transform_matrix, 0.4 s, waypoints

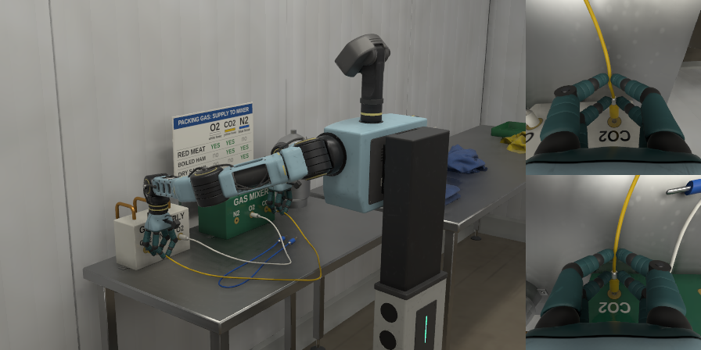R 572 -171 68, 2 0 -100, -13 99 0, 1, tips 18 -7 130, 19 11 130, -19 12 131, -19 -10 130. L 547 394 66, 1 0 -100, -5 100 0, 1, tips 18 4 131, 19 -14 130, -19 -10 129, -19 11 129. Base. Camera -1053 1527 829, 69 -68 -26, -71 -71 -1
right matrix: -0.992 -0.129 0.016 0.572 -0.129 0.992 0.001 -0.171 -0.016 -0.001 -1.000 0.068; gripper: 0.001; thumb: 0.018 -0.007 0.130; index: 0.019 0.011 0.130; middle: -0.019 0.012 0.131; ring: -0.019 -0.010 0.130
left matrix: -0.999 -0.051 0.011 0.547 -0.051 0.999 0.000 0.394 -0.011 -0.001 -1.000 0.066; gripper: 0.001; thumb: 0.018 0.004 0.131; index: 0.019 -0.014 0.130; middle: -0.019 -0.010 0.129; ring: -0.019 0.011 0.129
base: 0.000 0.000 0.000

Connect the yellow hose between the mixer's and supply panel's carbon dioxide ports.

right matrix: -0.992 -0.127 0.021 0.593 -0.127 0.992 0.002 -0.169 -0.021 -0.001 -1.000 0.067; gripper: 0.000; thumb: 0.018 0.016 0.117; index: 0.019 -0.021 0.108; middle: -0.019 -0.025 0.106; ring: -0.019 0.024 0.106
left matrix: -0.999 -0.050 0.016 0.568 -0.050 0.999 0.001 0.395 -0.016 0.000 -1.000 0.065; gripper: 0.000; thumb: 0.018 -0.021 0.115; index: 0.019 0.023 0.107; middle: -0.019 0.021 0.108; ring: -0.019 -0.020 0.109
